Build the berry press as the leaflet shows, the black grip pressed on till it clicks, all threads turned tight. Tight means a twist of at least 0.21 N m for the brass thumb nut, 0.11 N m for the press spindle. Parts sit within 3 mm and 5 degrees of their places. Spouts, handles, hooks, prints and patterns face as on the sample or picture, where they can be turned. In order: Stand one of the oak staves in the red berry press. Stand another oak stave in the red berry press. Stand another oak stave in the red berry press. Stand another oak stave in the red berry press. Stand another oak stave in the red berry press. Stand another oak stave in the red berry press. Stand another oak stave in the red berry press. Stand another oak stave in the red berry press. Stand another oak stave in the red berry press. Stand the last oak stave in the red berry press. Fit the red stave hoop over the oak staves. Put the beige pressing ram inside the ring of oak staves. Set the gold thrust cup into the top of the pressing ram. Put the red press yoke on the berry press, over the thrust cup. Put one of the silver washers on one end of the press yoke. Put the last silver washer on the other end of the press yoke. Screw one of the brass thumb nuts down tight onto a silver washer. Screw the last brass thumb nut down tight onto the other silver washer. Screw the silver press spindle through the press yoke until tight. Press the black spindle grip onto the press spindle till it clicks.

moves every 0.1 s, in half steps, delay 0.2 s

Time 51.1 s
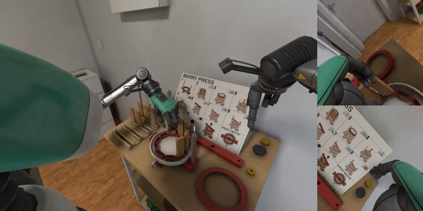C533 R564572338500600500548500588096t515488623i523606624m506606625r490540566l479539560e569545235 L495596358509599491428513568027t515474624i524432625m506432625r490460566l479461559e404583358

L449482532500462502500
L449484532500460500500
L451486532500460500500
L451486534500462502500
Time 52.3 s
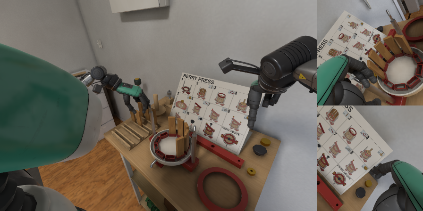C533 R564572338500600500548500588096t515488623i523606624m506606625r490540566l479539560e569545235 L468590380511599500401511495027t515474624i524432625m506432625r490460566l479461559e368579351

L479516554500460500500
L483516557500462502500
L485516559500462502500
L486516561502460502500
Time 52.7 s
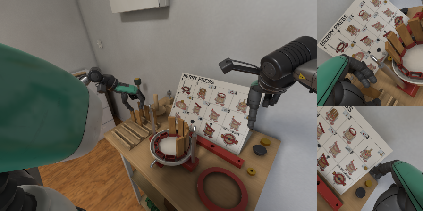C533 R564572338500600500548500588096t515488623i523606624m506606625r490540566l479539560e569545235 L463594393510599503407511465027t515474624i524432625m506432625r490460566l479461559e364578350

L486520563502460500500
L486524565502460500500
L489528559502464500500
L491532551500470502500
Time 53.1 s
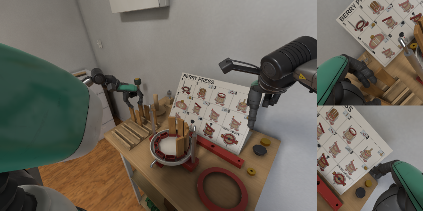C533 R564572338500600500548500588096t515488623i523606624m506606625r490540566l479539560e569545235 L460598406508599507420511441027t515474624i524432625m506432625r490460566l479461559e365579350

L493532535500478502500
L496526520502484500500
L499516506
hold
